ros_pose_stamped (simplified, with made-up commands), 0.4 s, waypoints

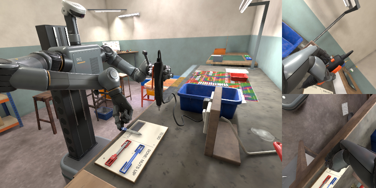R 498 -240 18, 34 -73 -60, 31 69 -66, 0, tips 17 38 123, 24 52 125, 6 45 64, -14 43 57. L 618 -99 221, 14 -99 -2, -99 -14 -1, 40, tips 16 -18 124, 26 -75 124, 6 -75 125, -13 -39 59. Base. Camera 816 -664 370, -42 83 -37, 90 43 -5
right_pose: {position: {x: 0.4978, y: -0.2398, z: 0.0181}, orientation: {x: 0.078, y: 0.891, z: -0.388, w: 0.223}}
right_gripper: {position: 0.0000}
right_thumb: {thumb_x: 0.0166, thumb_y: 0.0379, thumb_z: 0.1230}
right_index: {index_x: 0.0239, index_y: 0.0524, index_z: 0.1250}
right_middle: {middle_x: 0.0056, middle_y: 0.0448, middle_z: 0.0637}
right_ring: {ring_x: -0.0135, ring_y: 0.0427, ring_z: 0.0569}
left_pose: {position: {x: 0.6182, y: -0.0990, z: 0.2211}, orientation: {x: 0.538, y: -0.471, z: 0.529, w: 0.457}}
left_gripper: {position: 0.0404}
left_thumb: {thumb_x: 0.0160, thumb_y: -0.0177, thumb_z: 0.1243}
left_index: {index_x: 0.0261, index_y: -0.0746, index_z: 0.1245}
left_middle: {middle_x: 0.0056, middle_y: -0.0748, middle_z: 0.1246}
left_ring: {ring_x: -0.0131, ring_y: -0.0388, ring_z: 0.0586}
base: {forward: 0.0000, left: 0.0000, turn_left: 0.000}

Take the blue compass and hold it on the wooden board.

right_pose: {position: {x: 0.4975, y: -0.2397, z: 0.0183}, orientation: {x: 0.077, y: 0.891, z: -0.388, w: 0.223}}
right_thumb: {thumb_x: 0.0179, thumb_y: 0.0452, thumb_z: 0.1203}
right_index: {index_x: 0.0230, index_y: 0.0448, index_z: 0.1221}
right_middle: {middle_x: 0.0056, middle_y: 0.0448, middle_z: 0.0636}
right_ring: {ring_x: -0.0134, ring_y: 0.0427, ring_z: 0.0569}
left_pose: {position: {x: 0.6177, y: -0.0990, z: 0.2223}, orientation: {x: 0.537, y: -0.471, z: 0.530, w: 0.457}}
left_gripper: {position: 0.0244}
left_thumb: {thumb_x: 0.0192, thumb_y: -0.0363, thumb_z: 0.1210}
left_index: {index_x: 0.0241, index_y: -0.0640, index_z: 0.1229}
left_middle: {middle_x: 0.0056, middle_y: -0.0668, middle_z: 0.1226}
left_ring: {ring_x: -0.0134, ring_y: -0.0395, ring_z: 0.0582}
base: {forward: -0.0003, left: 0.0000, turn_left: 0.000}
